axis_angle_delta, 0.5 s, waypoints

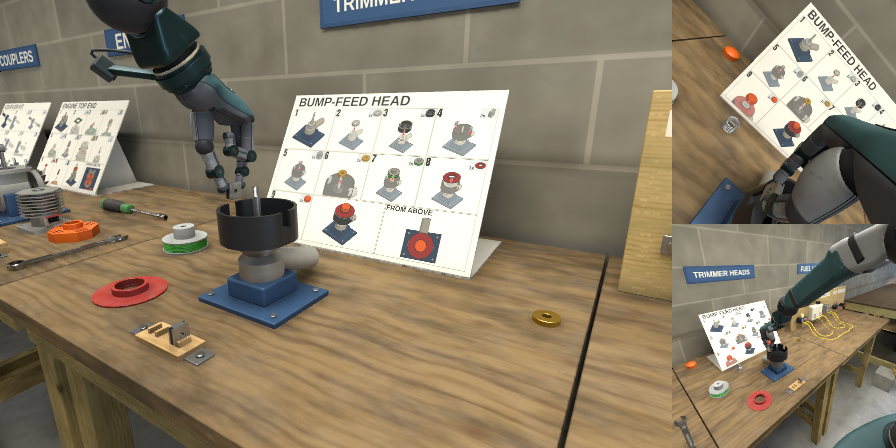R 575 191 159, 2 -5 -100, 92 39 0, 7, tips 15 31 124, 15 60 126, 6 45 63. Base. Camera 394 -363 263, 50 82 -29, 85 -53 -2

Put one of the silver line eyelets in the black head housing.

position: -0.3 0.1 -1.0; rotation: 0.34 -0.94 0.00 0.9; gripper: 0.0; thumb: 0.1 1.4 -0.4; index: 0.2 -1.4 -0.5; middle: 0.0 0.0 0.0
